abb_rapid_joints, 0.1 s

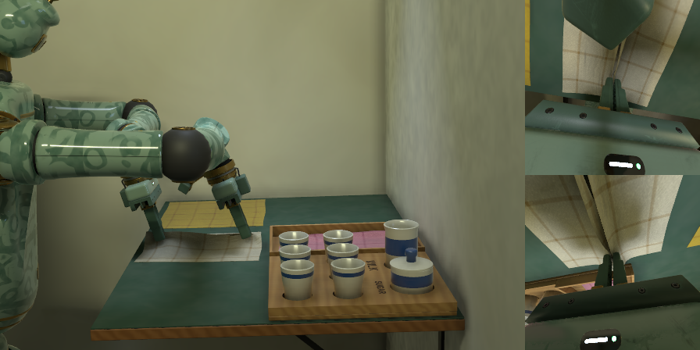R joints 102 21 -93 97 -146 106 61, 583 -81 30, 31 -11 -94, 30 95 -1, 5. L joints 100 11 -93 120 103 -109 126, 412 -26 31, 25 -8 -96, -32 -95 0, 2. Torso joints 192. Base. Camera 193 -1526 467, 28 94 -21, 95 -29 -4
T_ROB_R: MoveAbsJ [102.3,21.4,-93.5,96.6,-146.4,105.8,60.6], vmax, fine, tool0;
T_ROB_R: g_MoveTo 4.7;
T_ROB_L: MoveAbsJ [100.4,11.0,-92.9,120.2,102.9,-108.7,125.8], vmax, fine, tool0;
T_ROB_L: g_MoveTo 2.0;
Set_torso [192.0];
Set_base [0.0,0.0,0.0];

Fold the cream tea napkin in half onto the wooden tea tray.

T_ROB_R: MoveAbsJ [104.8,21.6,-92.7,97.0,-144.7,107.7,59.4], vmax, fine, tool0;
T_ROB_R: g_MoveTo 1.3;
T_ROB_L: MoveAbsJ [103.7,11.0,-91.5,120.3,107.1,-108.9,125.9], vmax, fine, tool0;
T_ROB_L: g_MoveTo 0.5;
Set_base [0.1,0.0,0.0];
